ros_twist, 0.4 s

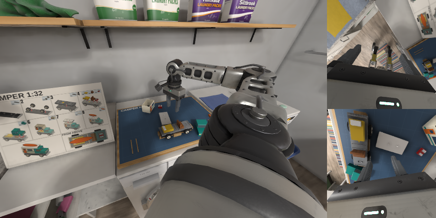R 303 -516 129, -1 0 -100, 96 -29 -1, 54. L 458 102 344, 0 0 -100, 0 -100 0, 110. Base. Head -58 36. Camera 87 -74 470, 43 -69 -59, -85 -53 0

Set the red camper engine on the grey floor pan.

right_twist: {linear: {x: 0.200, y: -0.123, z: -0.080}, angular: {x: 0.01, y: 0.00, z: 1.12}}
right_gripper: {position: 0.046}
left_twist: {linear: {x: 0.000, y: 0.000, z: 0.000}, angular: {x: 0.00, y: 0.00, z: 0.00}}
left_gripper: {position: 0.110}
cmd_vel: {linear: {x: 0.000, y: 0.000}, angular: {z: 0.000}}
head: {pan: 0.00, tilt: 0.00}
